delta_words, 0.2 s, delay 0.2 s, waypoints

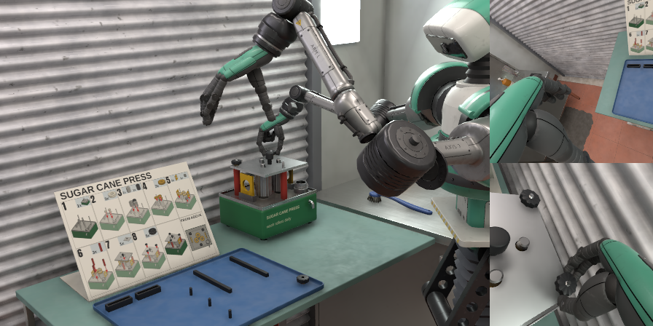R 71 511 2003, 1 100 1, -98 0 17, 28, tips 14 25 125, 23 71 126, 6 64 126, -10 40 66, -21 39 59. L -18 213 1114, 0 100 0, 100 0 -7, 96, tips 15 12 123, 21 -106 124, 4 -106 125, -13 -107 122, -28 -104 102. Base. Camera 739, -1 26 96, 100 4 0

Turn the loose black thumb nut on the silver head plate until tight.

R right 1 down 1 near 2 cw 45 close 17t503519495i499489497m499490495r500500496l501500498 L right 1 near 1 tipaway 0 B500500500
